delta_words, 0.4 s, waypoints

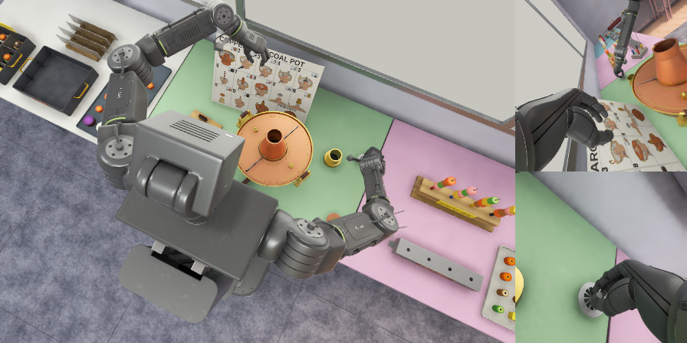R 440 1201 378, 0 100 0, 58 0 81, 4, tips 13 30 104, 20 46 105, 5 46 105, -9 34 53, -18 33 48. L -4 894 628, 9 100 -2, -97 9 24, 21, tips 13 -23 105, 20 -56 106, 5 -56 105, -9 -34 55, -18 -33 50. Base. Camera 1228, 0 96 26, 100 0 0

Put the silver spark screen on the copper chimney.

R left 11 up 58 ccw 6 close 4t501511497i499496498m500495498r500500498l500500497 L right 0 tipaway 0 open 1t500500500i500500500m500500500r500500499l500500500 B500500500
